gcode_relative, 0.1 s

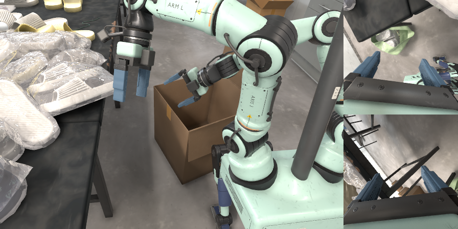R 198 352 711, 24 74 -63, -43 -50 -75, 93. L -28 503 881, -43 17 -89, 75 -49 -45, 94. Camera -508 471 1232, 74 -12 -66, -12 -99 4

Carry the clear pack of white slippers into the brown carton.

T1 G91 G1 X-8.4 Y19.4 Z11.2 A3.0 B-1.6 C3.8 S93.4
T2 G91 G1 X7.0 Y24.2 Z14.0 A4.4 B0.0 C-6.9 S94.0
